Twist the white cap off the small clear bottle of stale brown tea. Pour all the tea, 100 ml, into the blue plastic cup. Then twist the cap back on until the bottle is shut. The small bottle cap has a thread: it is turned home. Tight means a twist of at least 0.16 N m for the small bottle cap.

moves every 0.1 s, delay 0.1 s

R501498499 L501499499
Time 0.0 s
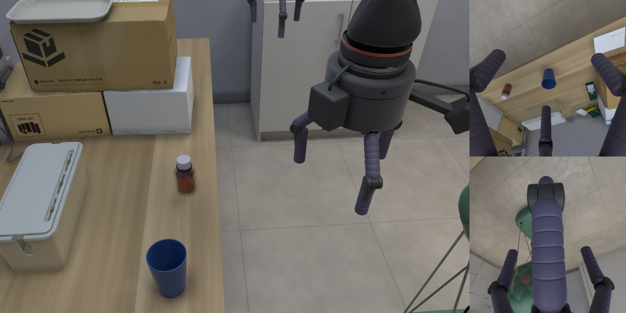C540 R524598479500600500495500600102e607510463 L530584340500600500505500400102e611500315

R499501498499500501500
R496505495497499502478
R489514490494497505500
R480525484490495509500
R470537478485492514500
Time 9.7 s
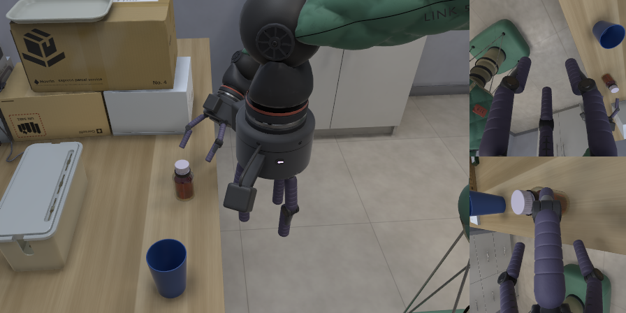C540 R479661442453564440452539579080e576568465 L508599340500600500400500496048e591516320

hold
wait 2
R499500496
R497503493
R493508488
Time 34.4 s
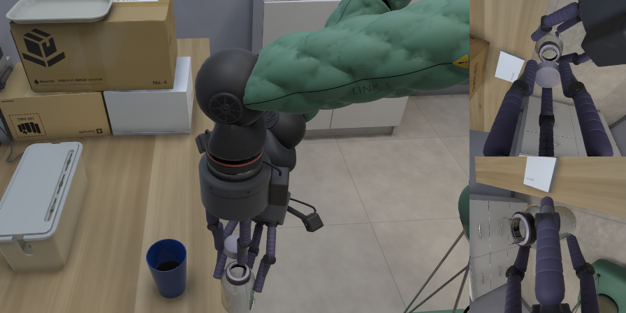C540 R500640343471564429432539563059e575543419 L497615340501600500563500578031e581532324

hold
hold
hold
hold
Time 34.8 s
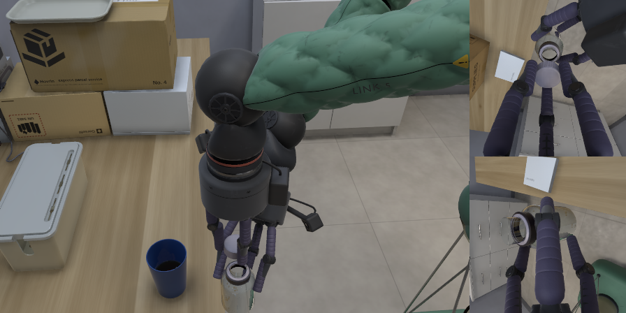C540 R499640343471564429432539563059e575543419 L497615340501600500563499578031e581532324

L502504500
L502510500
L503518500
L503523501
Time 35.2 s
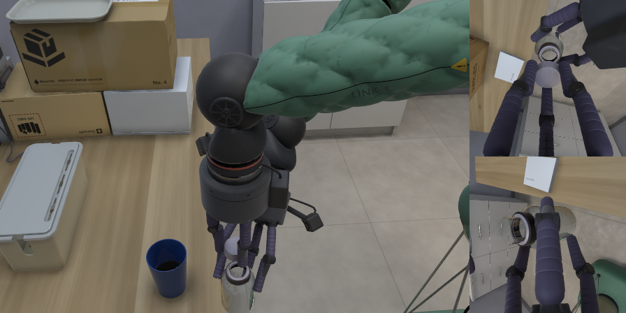C540 R500640343471564429432539563059e575543419 L497618340501600500563499578031e581533324

L503523501
L503520501
L502514501
L502510501500501501500
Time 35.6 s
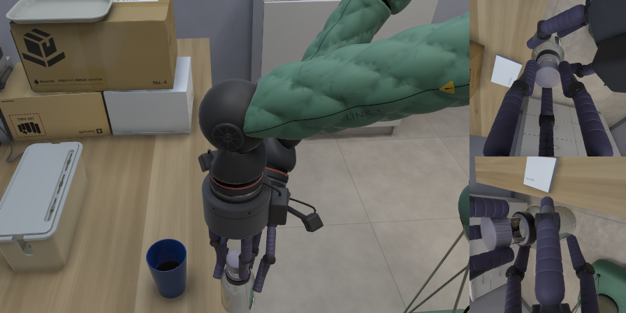C540 R499640343471564429432539563059e575543419 L498625340501600500563499578031e580536324

L502505500500507501500
L501502500500514501500
R501498500500500500500 L501500500500527501500
L501500500500540501500
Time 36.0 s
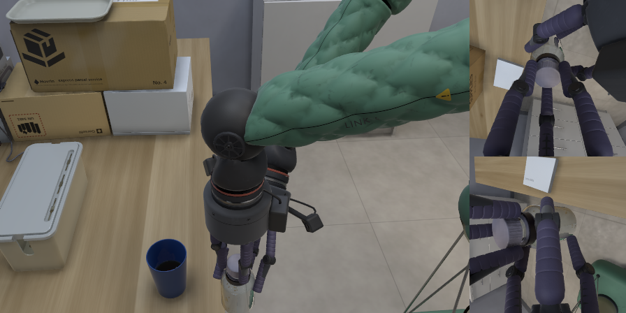C540 R499640343471564429432538563059e575543419 L498626340501600500572499569031e580536324

L501500500500553501500
L501500501500563500500
L501499501500570500500
L501499501500573500500
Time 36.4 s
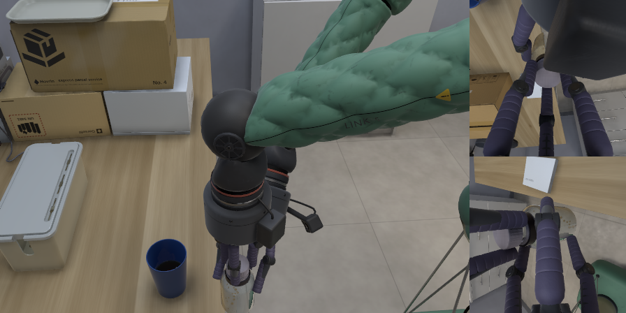C540 R499640343471565429432538563059e575543419 L498626340501600500599499515031e579536324

L501500501501575501500
L501500501501575501500
L501500501501575501500
L501499500500575500500
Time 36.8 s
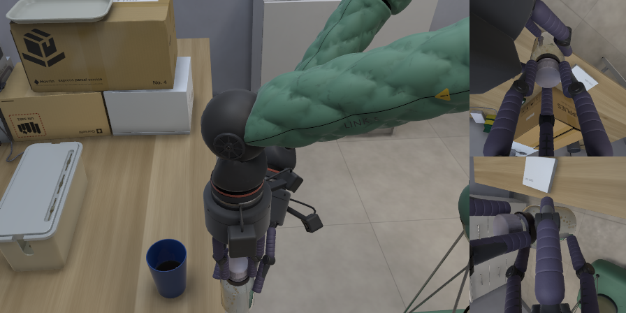C540 R499640343471565430432538563059e575543419 L498627340500600500580500440031e579536324

L501500501500575500500
L501500501500575500500
L502500501501575500500
L501500501501575500500
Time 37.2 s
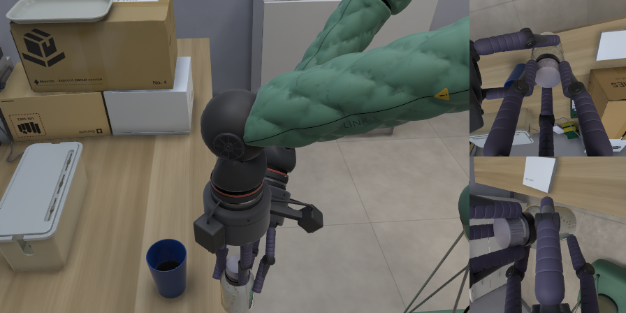C540 R499640343471565429432539563059e575543419 L498627340501600500502500400031e579536324

L501500501501575500500
L501499501500575500500
L502500501500575500500
L502500501500575500500
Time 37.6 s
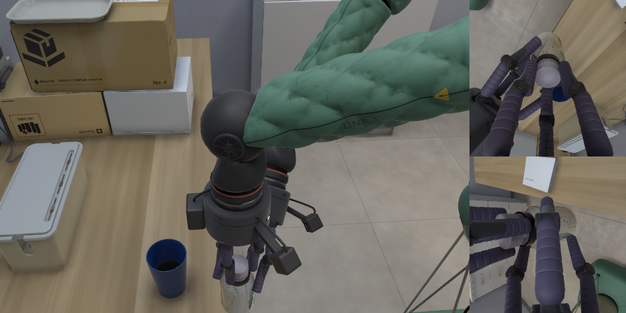C540 R499640343471565429433539563059e575543419 L498627340501600500430500429031e579535323

L502500501501575500500
L501499501501574500500
L501499501501570500500
L501500501500565500500
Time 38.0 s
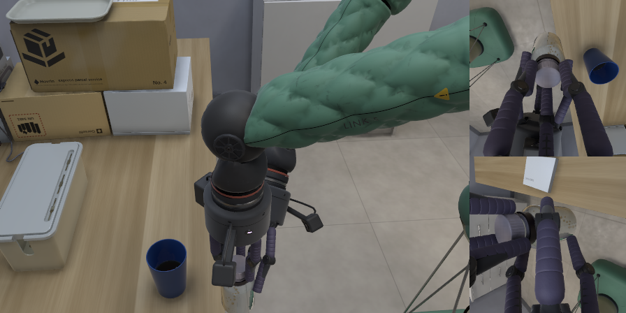C540 R499640343471565429432539563059e575543419 L498627340501600500401501489031e579535323

L501500501500557500500
L501500501500549500500
L501500501500538500500
L502500500500529500500
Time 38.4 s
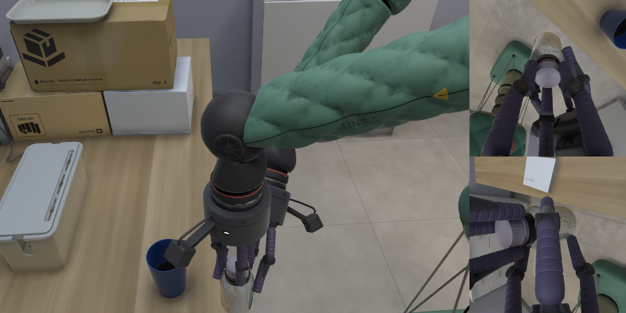C540 R499640343471564429433539563059e575543419 L498627340501600500410501544031e579535323

L502499500500520500500
L502499500500514500500
hold
hold
